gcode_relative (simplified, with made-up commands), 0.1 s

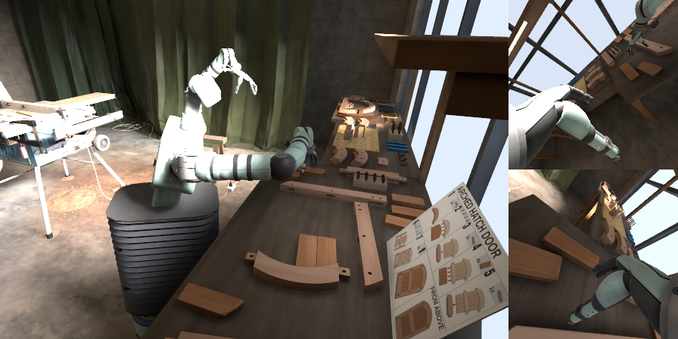R 629 -20 78, -2 -2 -100, 77 64 -3, 76, tips 13 -5 105, 18 84 106, 3 83 105. L 398 391 347, 0 0 -100, -96 29 0, 81, tips 13 10 103, 18 -89 104, 3 -90 105. Base. Camera 167 -1163 641, 16 89 -43, 98 -17 1

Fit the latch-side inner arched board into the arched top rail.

T1 G91 G1 X7.6 Y27.5 Z-2.3 A0.0 B-0.2 C4.6 S75.9
